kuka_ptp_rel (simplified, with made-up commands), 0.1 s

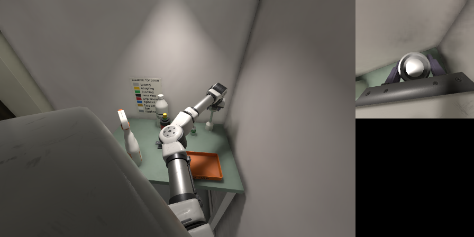R joints -62 91 75 63 116 73 -32, 900 407 1065, 50 32 -80, 52 -86 -1, 62. Torso joints 670. Base. Head 46 35. Camera 230 63 1479, 57 59 -57, 72 -69 0

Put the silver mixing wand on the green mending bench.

GRIP(53.5)
